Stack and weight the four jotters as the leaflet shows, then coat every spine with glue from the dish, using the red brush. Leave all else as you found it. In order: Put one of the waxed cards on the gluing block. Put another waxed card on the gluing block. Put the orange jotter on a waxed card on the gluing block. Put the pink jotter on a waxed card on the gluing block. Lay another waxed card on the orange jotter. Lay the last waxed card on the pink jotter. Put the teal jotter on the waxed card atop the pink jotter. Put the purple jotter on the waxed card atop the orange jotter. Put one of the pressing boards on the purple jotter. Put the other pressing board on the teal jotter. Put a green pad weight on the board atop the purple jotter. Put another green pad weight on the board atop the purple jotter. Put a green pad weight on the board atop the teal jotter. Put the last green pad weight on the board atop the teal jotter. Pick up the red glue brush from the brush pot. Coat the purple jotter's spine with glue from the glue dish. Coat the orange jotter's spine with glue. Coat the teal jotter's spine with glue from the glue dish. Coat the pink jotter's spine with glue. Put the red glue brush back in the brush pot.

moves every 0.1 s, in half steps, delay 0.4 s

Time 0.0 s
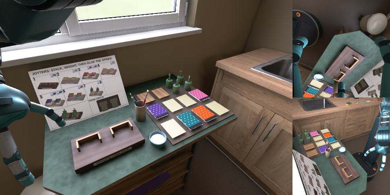C536 R429567304500600500446500584148t500416653i573542653m427542653e479489297

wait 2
R501504504500502500500
R500512512502506500500
R502520518502510502500
R503526524504514501500
R506532531504516501500
R511542536504520501500e518558517
R513546542504524501500e526562517
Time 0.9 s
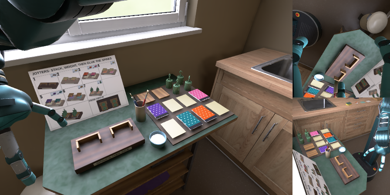C536 R429569305500600501448499585148t500416653i573542653m427542653e479492297

R517550544506528501500e532568516
R524554548506532501500
R532558549507534503500
R540562547507536503500
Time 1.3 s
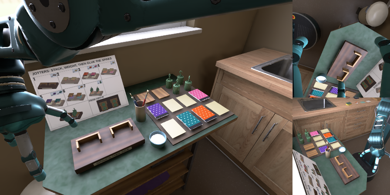C536 R431576312500600504460497591148t500416653i573542653m427542653e482499300

R550562545506538501500
R557560542506540501500
R564558536504542501500
R573556528505544503500
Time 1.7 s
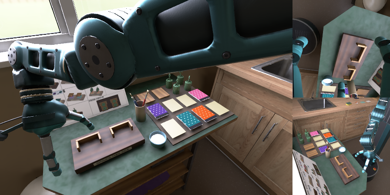C536 R437588322500600508482492598148t500416653i573542653m427542653e489513304

R580552521503544504500
R584548512502544502500
R587538505500544502500
R589532494500544502500
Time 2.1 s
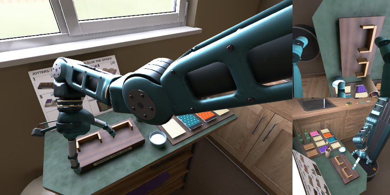C536 R449600330503599511511489599148t500416653i573542653m427542653e502531304

R589526486498544502500
R586520481498542502500
R584512473497540505500
R579506468497538505500
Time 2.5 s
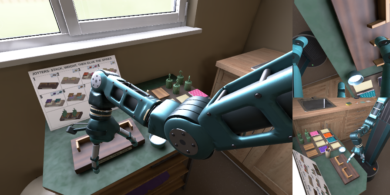C536 R466609332504599511542489590148t500416653i573542653m427542653e519548300

R575500465496538503500
R568496462496534503500
R562492461496530503500
R554488463496528503500
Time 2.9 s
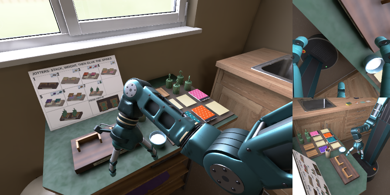C536 R484613328504600507567492574148t500416653i573542653m427542653e536559290

R546486464495526503500
R538486466495522503500
R531488471496518503500
R524490477498514502500
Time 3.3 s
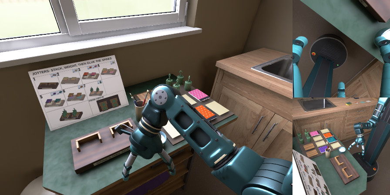C536 R498611320503600504583495556148t500416653i573542653m427542653e550564278

R519490482498510500500
R512494487498506500500
R505496493
R502500498
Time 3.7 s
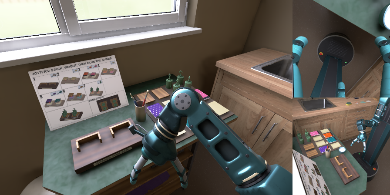C536 R506609313500600501591499542148t500416653i573542653m427542653e557565268

hold
hold
hold
B500500497
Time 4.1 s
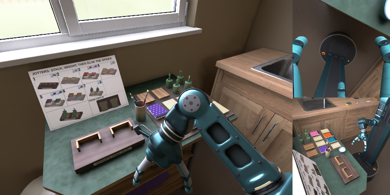C536 R508607311500600500592500539148t500416653i573542653m427542653e560565264

B500500485
B500500468
R500500502 B500500450
R502500502500502500500 B500500438
R502500502 B500500431
B500500431
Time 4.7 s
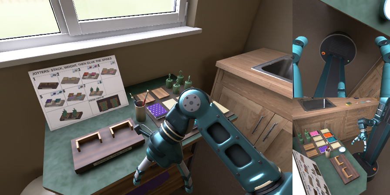C536 R509607312500600500593500538148t500416653i573542653m427542653e560565265

B500500435
B500500445
B500500459
B500500478
